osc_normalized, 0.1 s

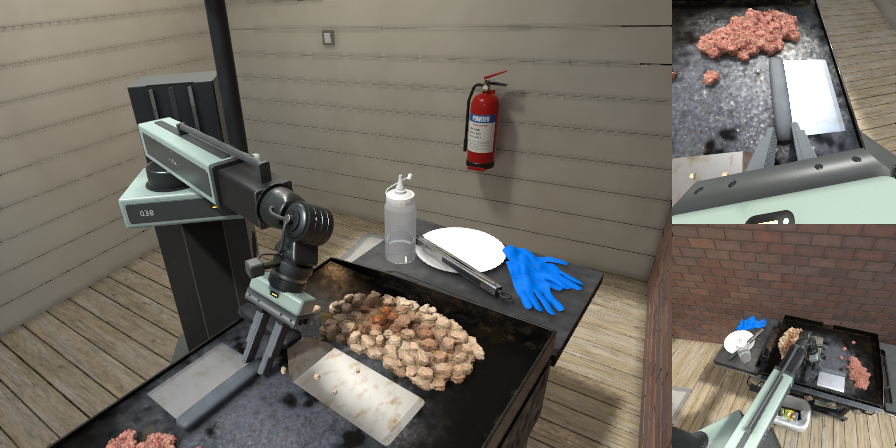R 664 250 22, 27 -43 -86, -64 -75 17, 27. Camera 1277 371 598, -88 4 -47, 8 99 -6

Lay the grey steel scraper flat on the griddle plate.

[0.000, 0.004, 0.001, -0.003, 0.000, -0.004, 0.69]
